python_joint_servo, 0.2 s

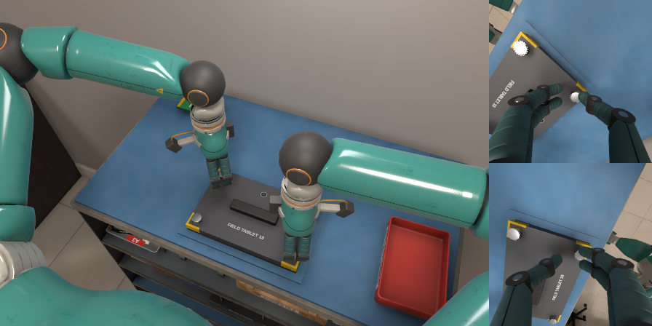R joints 129 65 -78 129 109 -86 -109, 373 -98 73, 0 0 -100, -93 -36 0, 24, tips 0 -21 146, 12 20 147, -12 20 147. L joints 140 62 -97 112 -68 77 115, 457 98 72, 1 0 -100, 76 65 0, 23, tips 0 20 145, 12 -20 147, -12 -20 147. Torso joints 357. Base. Camera 64 -163 700, 55 27 -79, 41 -91 -4
right.servo_j([2.253, 1.132, -1.364, 2.244, 1.895, -1.494, -1.908])
right.gripper.move(0.024)
right.move_thumb(0.000, -0.021, 0.146)
right.move_index(0.012, 0.020, 0.147)
right.move_middle(-0.012, 0.020, 0.147)
left.servo_j([2.449, 1.084, -1.695, 1.958, -1.193, 1.349, 2.009])
left.gripper.move(0.023)
left.move_thumb(0.000, 0.020, 0.145)
left.move_index(0.012, -0.020, 0.147)
left.move_middle(-0.012, -0.020, 0.147)
torso.move(0.357)
base.move(0.000, 0.000, 0.000)

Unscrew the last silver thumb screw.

right.servo_j([2.281, 1.134, -1.408, 2.210, 1.898, -1.475, -1.445])
right.move_index(0.012, 0.021, 0.147)
left.servo_j([2.403, 1.101, -1.627, 1.994, -1.214, 1.382, 1.565])
left.gripper.move(0.024)
left.move_thumb(0.000, 0.021, 0.146)
left.move_index(0.012, -0.020, 0.146)
